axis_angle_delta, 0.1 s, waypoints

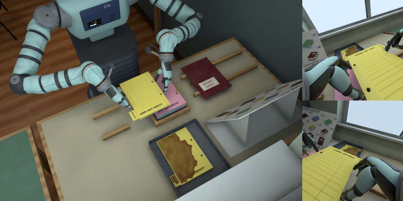R 514 -62 894, 1 51 -86, 100 -3 -1, 45, tips 7 0 104, 10 79 105, 5 37 61. L 513 93 898, 1 -47 -88, -100 -2 0, 46, tips 7 0 104, 9 -81 105, 5 -37 61. Base. Camera 1136 -219 1809, -52 22 -83, 46 89 -5

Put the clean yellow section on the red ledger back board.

right position: -0.2 6.6 -0.3; rotation: -0.36 -0.43 0.83 1.8; gripper: 4.5; thumb: 0.6 0.1 0.1; index: 0.3 -0.1 0.1; middle: 0.0 -0.1 0.1
left position: -0.1 6.1 -0.4; rotation: -0.93 -0.29 0.22 1.5; gripper: 4.5; thumb: 0.6 0.0 0.1; index: 0.3 0.1 0.1; middle: 0.0 0.0 0.0
base: 0.0 0.0 0.0
